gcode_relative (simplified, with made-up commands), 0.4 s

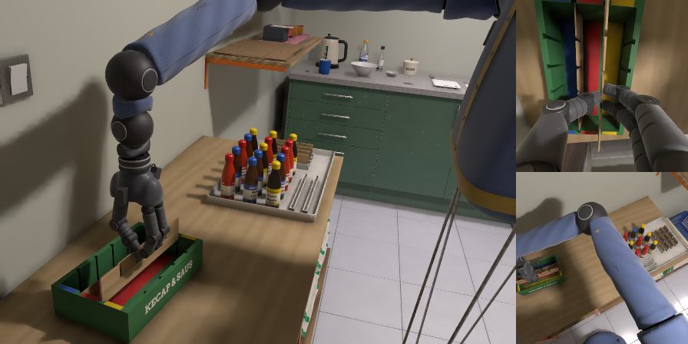R 747 164 126, -2 0 -100, -100 7 2, 0, tips 0 -11 176, 15 9 177, -15 9 177. Base. Camera 288 879 663, 26 -88 -39, -95 -31 7

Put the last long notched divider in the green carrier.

G91 G1 X-0.5 Y-0.2 Z-5.0 A0.0 B0.0 C0.0 S0.5
M100 (index) 0.0 -1.2 -1.4
